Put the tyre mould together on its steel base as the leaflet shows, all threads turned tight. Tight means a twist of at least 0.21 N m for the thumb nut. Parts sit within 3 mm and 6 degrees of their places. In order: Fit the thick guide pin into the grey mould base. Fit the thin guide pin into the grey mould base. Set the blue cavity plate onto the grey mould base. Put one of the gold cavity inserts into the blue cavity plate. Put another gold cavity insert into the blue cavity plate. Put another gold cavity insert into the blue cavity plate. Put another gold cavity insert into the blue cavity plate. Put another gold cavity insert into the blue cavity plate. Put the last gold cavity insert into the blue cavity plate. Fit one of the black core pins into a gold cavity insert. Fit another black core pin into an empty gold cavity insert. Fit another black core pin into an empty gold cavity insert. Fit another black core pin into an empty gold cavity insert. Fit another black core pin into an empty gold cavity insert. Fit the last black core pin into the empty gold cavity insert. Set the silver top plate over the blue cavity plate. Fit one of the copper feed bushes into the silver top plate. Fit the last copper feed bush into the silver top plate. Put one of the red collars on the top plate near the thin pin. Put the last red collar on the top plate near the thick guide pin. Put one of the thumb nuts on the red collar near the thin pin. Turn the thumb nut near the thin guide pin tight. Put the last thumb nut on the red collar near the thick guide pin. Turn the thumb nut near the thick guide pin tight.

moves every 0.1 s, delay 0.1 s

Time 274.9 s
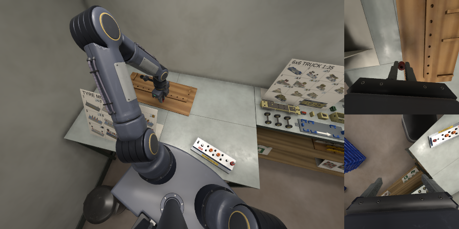C562 R638609246500600500438500579110e575533202 L485674366500600500550500587018e451551336 E535561

L540499461500500500500
L538499460
L537500457
L535500456
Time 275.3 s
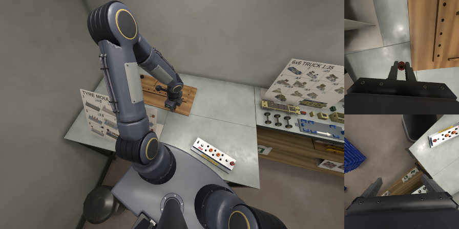C562 R638609246500600500438500579110e575533203 L503674349500600500550500586018e463548335 E535561

L533499456
L532500455
L532500455
L532500454
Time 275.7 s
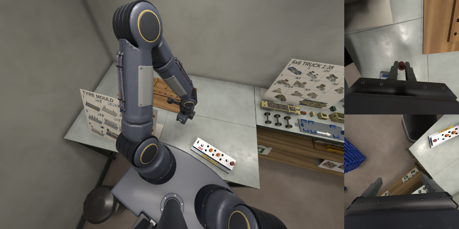C562 R638609246500600500438500579110e575533203 L517674330500600500550500586018e478546333 E535561

L531500455
L530502457
L527505463
L518508474
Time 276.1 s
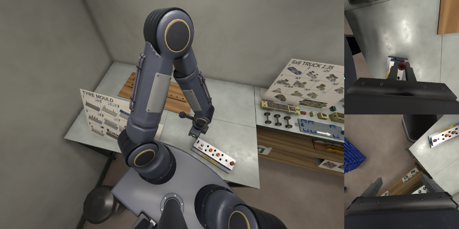C562 R638609246500600500438500579110e574533203 L531675311499600500550500586018e496546326 E535561

L509509485
L503506494
L500502499
hold
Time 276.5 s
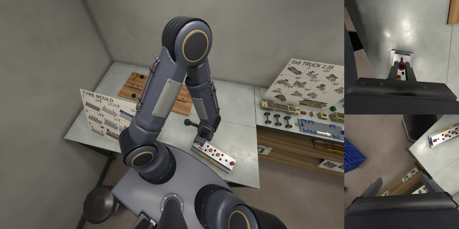C562 R638609246500600500438500579110e574533203 L535678305500600500550500587018e506548322 E535561

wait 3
L498500500
L497500500
hold
L499499500
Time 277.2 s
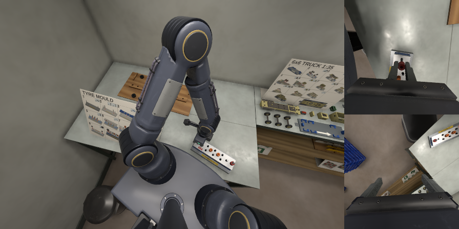C562 R638609246500600500438500579110e574533203 L534678305500600500550500587018e506548322 E535561

hold
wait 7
L499501500
L499502500
L499503499
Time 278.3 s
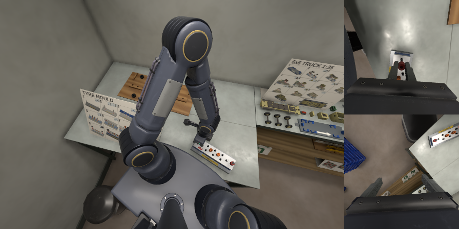C562 R638609246500600500438500579110e574533203 L535678305500600500550500587018e506548322 E535561

L499503499e503502500
L499502500e502502501
L499501500e501502501
L498502500e503502500
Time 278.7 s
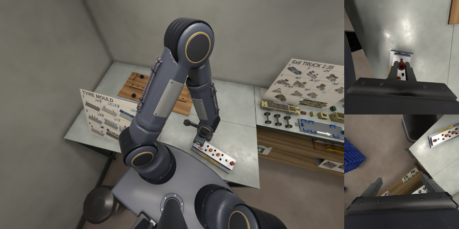C562 R638609246500600500438500579110e574533203 L535679305500600500550500587018e507549322 E535561

L498504500e505503499
L499505500e506503499
L499505500e506503499
L499505499e506503499
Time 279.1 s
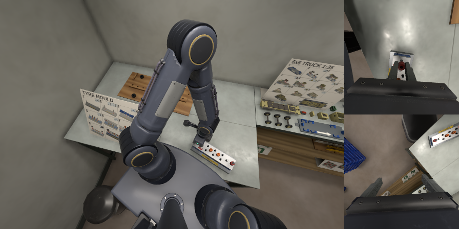C562 R638609246500600500438500579110e574533203 L535681305500600500550500587018e509550322 E535561

L499505499e506503498
L499505500e506503498
L499504500e505503499
L499504500e506503499
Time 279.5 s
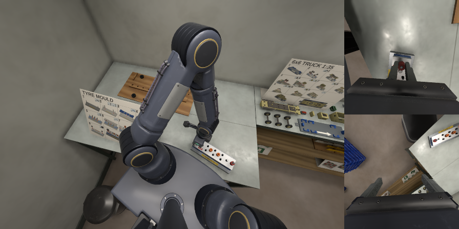C562 R638609246500600500438500579110e574533203 L535683305500600500550500587018e511551321 E535561

L499505500e506503498
L499505500e506504498
L499505499e506503498
L499505499e507503497
